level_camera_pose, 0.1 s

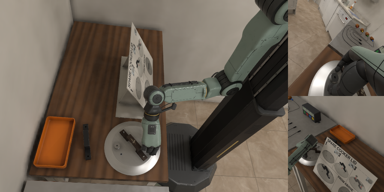R 156 960 366, 0 100 0, 2 0 -100, 24, tips 19 27 148, 19 89 149, 8 52 89, -14 48 79. Base. Camera 1862, 11 83 55, 99 -13 0
R539740341500600500502500400024t500500500i500500500m500500500r500500500 B500500500

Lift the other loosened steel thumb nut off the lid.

R539740341500600500502500400002t501516497i502484498m500500496r500500496
